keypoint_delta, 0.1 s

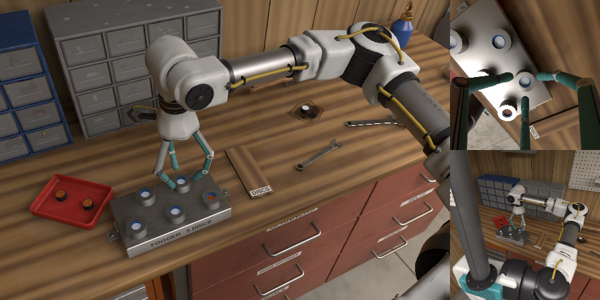R -73 652 545, 0 100 0, 56 0 83, 48, tips 0 -30 199, 26 15 199, -26 15 199. Camera 725, 3 72 69, 100 -4 0

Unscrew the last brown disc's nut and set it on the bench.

R502497499499500495503500503t500500500i500500500m500500500
